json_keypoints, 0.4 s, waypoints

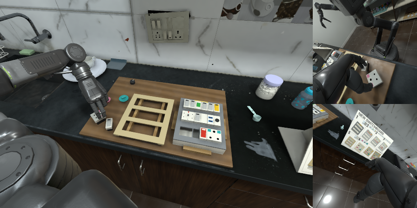R 306 -463 226, 0 0 -100, 97 24 0, 96, tips 15 -12 123, 21 106 124, 4 106 125, -13 107 122, -28 104 102. L 241 503 79, 0 -1 -100, 22 97 -1, 57, tips 15 -11 124, 23 -83 125, 6 -83 125, -10 -40 66, -22 -39 60. Base. Head 38 44. Camera 68 51 538, 54 44 -72, 61 -79 -2
{"right": {"points": [305.5, -463.3, 346.0, 249.5, -477.1, 225.8, 362.1, -449.2, 226.2], "thumb": [15.0, -12.1, 123.1], "index": [21.1, 105.7, 124.2], "middle": [4.0, 106.4, 125.3], "ring": [-12.5, 106.7, 121.6], "little": [-28.2, 104.4, 102.2]}, "left": {"points": [241.4, 503.8, 199.3, 249.9, 540.6, 79.1, 232.7, 465.5, 79.5], "thumb": [14.8, -10.8, 124.2], "index": [23.3, -83.1, 125.1], "middle": [6.4, -82.6, 125.2], "ring": [-9.9, -40.4, 65.8], "little": [-21.5, -38.6, 59.9]}, "base": [0.0, 0.0, 0.000], "head": [0.662, 0.775]}

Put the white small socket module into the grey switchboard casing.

{"right": {"points": [306.3, -463.4, 345.8, 250.1, -477.2, 225.7, 362.7, -449.3, 225.8], "thumb": [14.9, -12.0, 123.1], "index": [21.1, 105.6, 124.3], "middle": [3.9, 106.3, 125.3], "ring": [-12.6, 106.7, 121.6], "little": [-28.2, 104.3, 102.2]}, "left": {"points": [237.3, 516.2, 185.5, 244.8, 553.7, 65.5, 229.9, 478.3, 65.6], "thumb": [14.8, -10.5, 124.2], "index": [23.3, -83.6, 125.0], "middle": [6.4, -82.5, 125.2], "ring": [-10.0, -40.6, 65.6], "little": [-21.3, -38.6, 60.0]}, "base": [-0.1, 0.2, 0.000], "head": [0.661, 0.775]}
